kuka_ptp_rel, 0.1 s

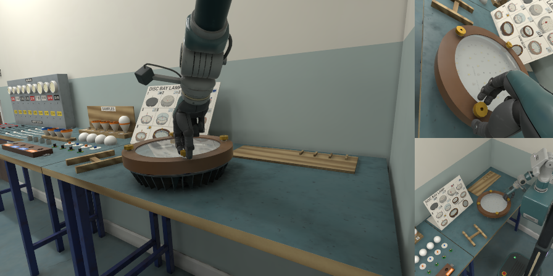R joints 40 84 -82 120 71 -22 -14, 356 -243 105, 0 0 -100, 64 77 0, 32, tips 15 23 124, 23 71 126, 6 70 125, -10 40 65, -21 39 60. Torso joints 820. Base. Camera -85 -577 249, 83 52 -21, 52 -85 -5

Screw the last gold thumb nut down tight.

PTP_REL {A1 0.54, A2 -0.63, A3 0.38, A4 -1.39, A5 7.20, A6 -2.39, A7 -10.04}
GRIP(32.3)
